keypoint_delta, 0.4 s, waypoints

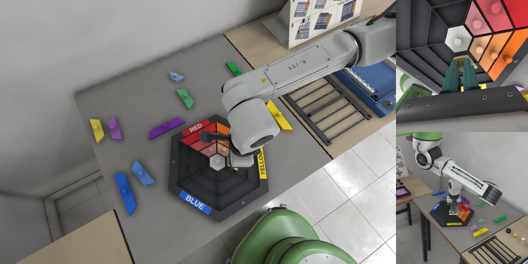R 104 553 160, 0 100 0, 0 0 100, 12. Base. Head -45 66. Camera 608, 0 91 41, 100 0 0

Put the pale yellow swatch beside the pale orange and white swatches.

R500507501500500511500500487 B500500500
